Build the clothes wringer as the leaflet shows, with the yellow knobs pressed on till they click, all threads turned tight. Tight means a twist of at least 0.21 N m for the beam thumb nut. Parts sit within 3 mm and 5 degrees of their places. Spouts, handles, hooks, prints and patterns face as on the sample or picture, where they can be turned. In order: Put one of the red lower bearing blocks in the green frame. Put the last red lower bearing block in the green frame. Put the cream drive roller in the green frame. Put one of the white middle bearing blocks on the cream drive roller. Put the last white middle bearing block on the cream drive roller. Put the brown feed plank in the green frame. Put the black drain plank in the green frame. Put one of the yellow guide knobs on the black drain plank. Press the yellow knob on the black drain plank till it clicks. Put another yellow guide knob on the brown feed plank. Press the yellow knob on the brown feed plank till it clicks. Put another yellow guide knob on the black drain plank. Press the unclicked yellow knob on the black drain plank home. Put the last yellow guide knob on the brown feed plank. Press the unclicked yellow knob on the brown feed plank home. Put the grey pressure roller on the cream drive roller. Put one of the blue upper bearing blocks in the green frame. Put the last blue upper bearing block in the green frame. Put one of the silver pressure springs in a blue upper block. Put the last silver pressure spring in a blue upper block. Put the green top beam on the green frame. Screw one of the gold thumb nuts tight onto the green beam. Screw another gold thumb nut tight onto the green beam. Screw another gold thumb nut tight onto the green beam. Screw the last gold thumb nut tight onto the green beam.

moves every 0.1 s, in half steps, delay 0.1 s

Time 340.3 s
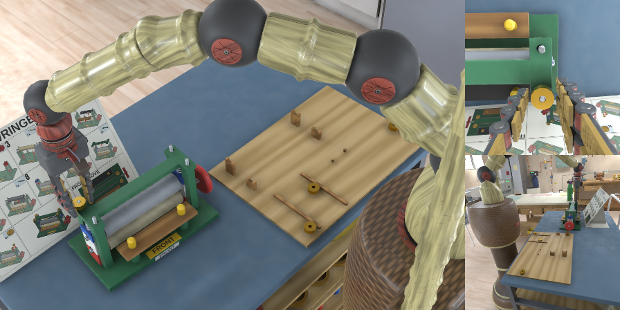C547 R403767476500600500434500425035e494647455

R503496500499380498500
R503496500498380501500
R504494499498380501500
R504494499500382500500
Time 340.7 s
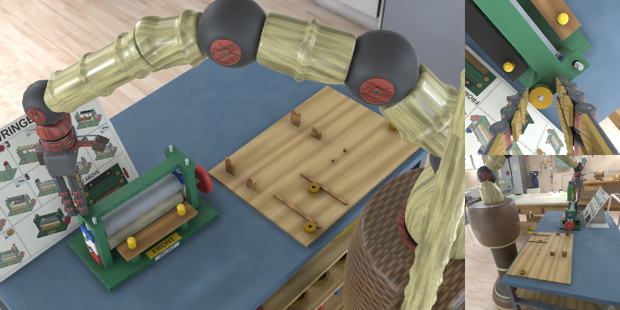C547 R403767476500600500516500401035e494647455

R504496499500382500500
R504498499500380500500
R503496500500380500500
R503494500500380500500
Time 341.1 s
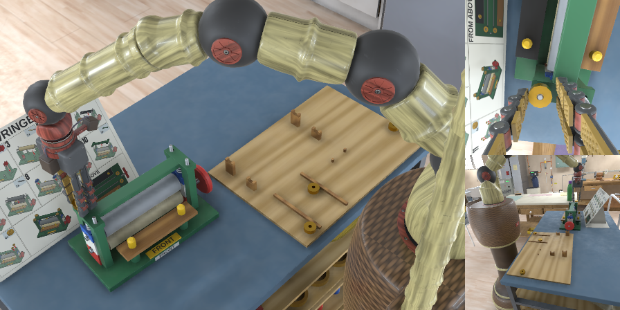C547 R403767476500600500586500449035e494647455

R503494500497380500500
R504496499497380500500
R504496499500380500500
R504496499500382500500
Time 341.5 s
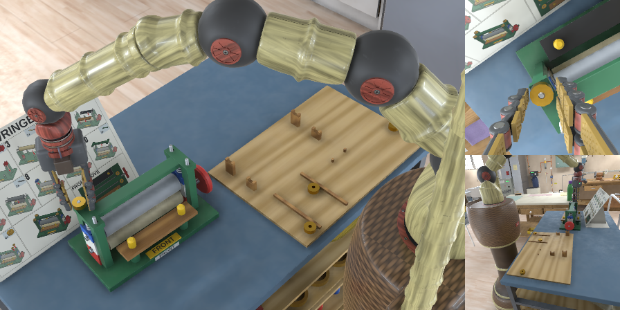C547 R403767476501600500594499535035e494647455

R504496499498390501500
R503496500498430501500
R503496500500472500500
hold
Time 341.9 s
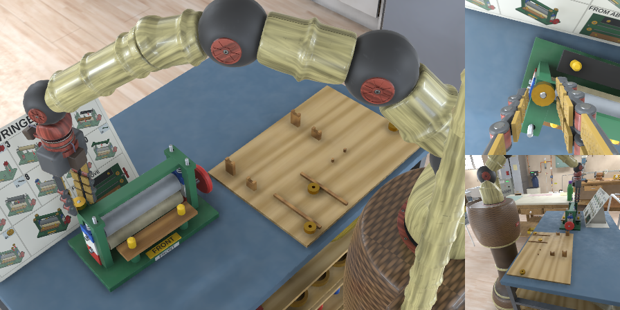C547 R403767476500600500547500588035e494647455

R504496499
R503494500500502500483
Re496524501
R506496501500504500500
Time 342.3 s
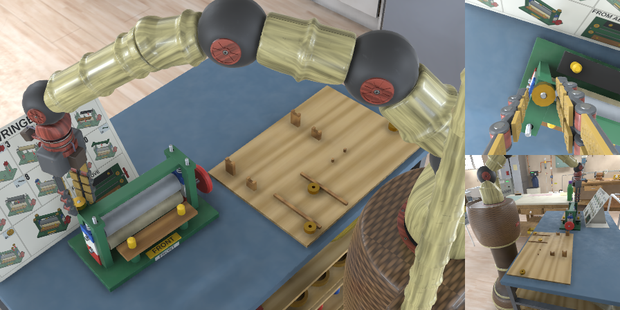C547 R403767476501600500545499589035e494647455

R506496501501512502500
R504496499501526502500
R503498497500562500500
R504498499500598500500
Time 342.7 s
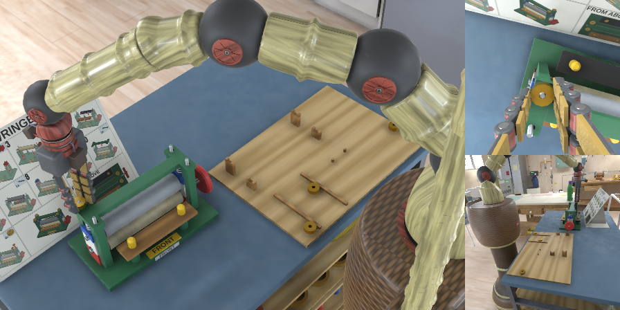C547 R403767476500600501558499582028e494648454

R504498499500616500500
R504498499501620502500
R506498501501620502500
R506498501500620500500
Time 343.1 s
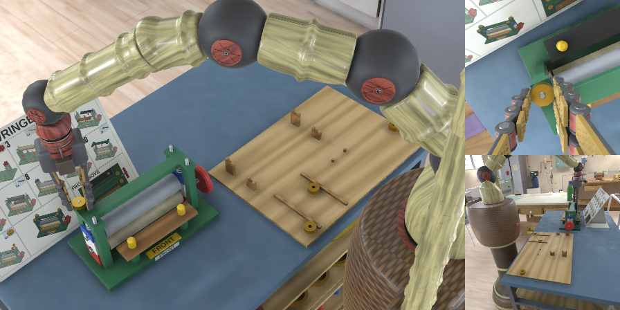C547 R403767476500600500598500522027e494648454

R507498499500620500500
R507498499500620500500
R507496499500620500500
R510496500500620500500
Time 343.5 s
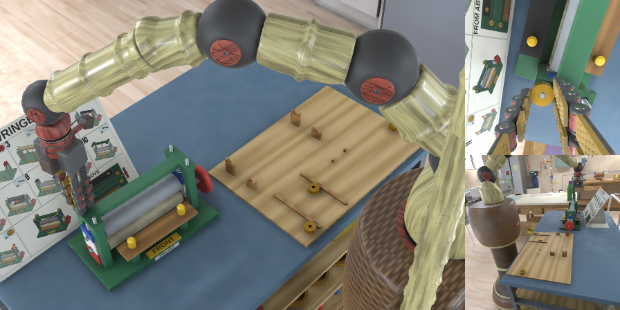C547 R402767476500600500572500431027e494648455

R510496500500620500500
R510496497502620499500
R510496497502620499500
R510498497502620499500
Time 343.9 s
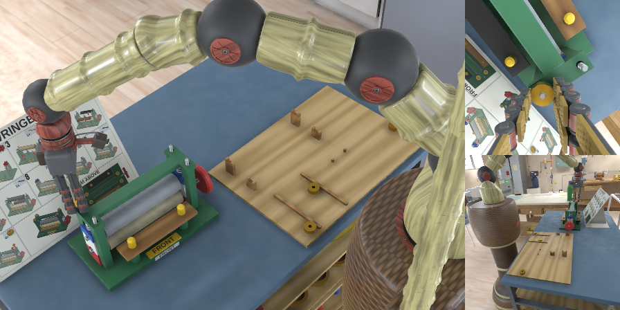C547 R402767477500600500492500400027e494647455

R510498497502620499500
R511498494499620498500
R511498494499620498500
R508498494499620498500
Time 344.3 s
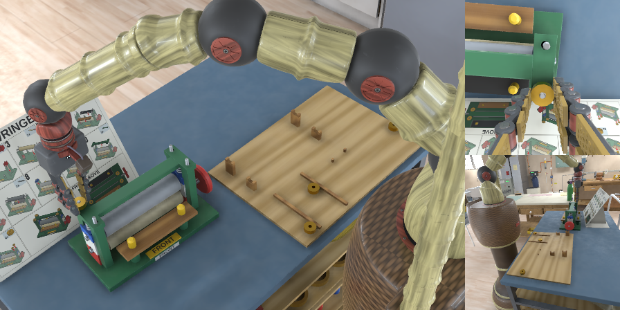C547 R403767477499600501425500434027e494647455

R508498494499620498500
R508498494500620500500
R507498492500620500500
R507498492500620500500
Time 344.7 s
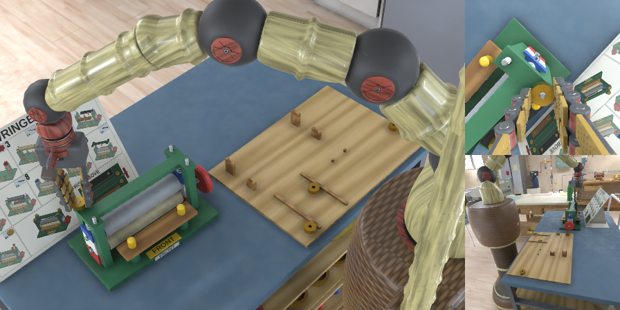C547 R403767477500600501404500527027e494647454

R505498493498620501500
R505498493498620501500
R503498495500620500500
R503498495500610500500
